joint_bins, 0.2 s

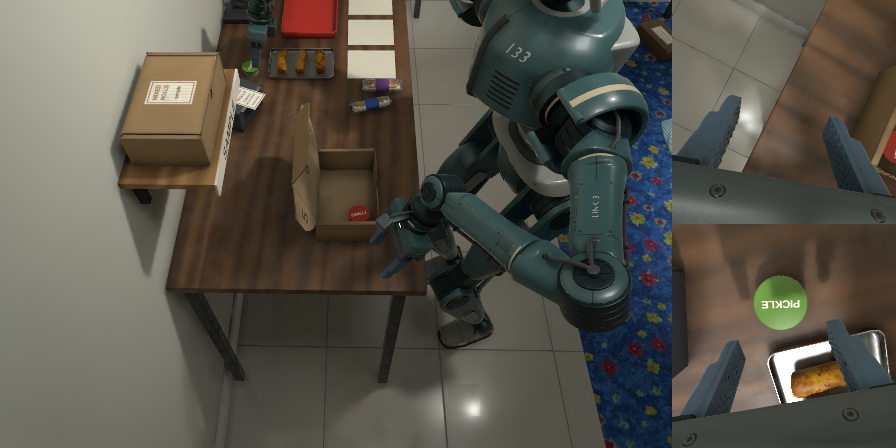R joints 91 57 -120 60 -77 55 -163, 542 -515 69, 17 -5 -98, -29 -96 0, 68. L joints 104 64 -123 137 -131 66 -96, 398 233 146, 47 0 -88, 0 -100 0, 68. Torso joints 407. Base. Camera 591 720 1078, -11 -53 -84, -97 23 -2

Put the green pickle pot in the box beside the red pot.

115 113 128 105 135 123 150 158 128 128 128 128 127 128 129 158 128 128 128 128
